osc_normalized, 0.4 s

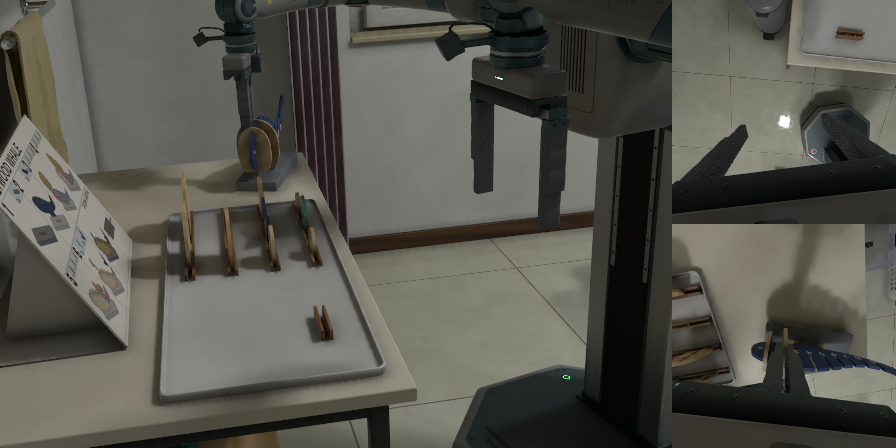R 524 -548 872, 0 -1 -100, -55 -84 1, 5. L 471 377 986, 0 0 -100, 0 -100 0, 128. Base. Camera 1045 1214 1353, -35 -86 -36, -92 39 -5

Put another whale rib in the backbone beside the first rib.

[0.000, -0.003, -0.001, 0.000, 0.000, 0.000, 0.75, 0.000, 0.000, 0.000, 0.000, 0.000, 0.000, -1.00, 0.000, 0.000, 0.000]
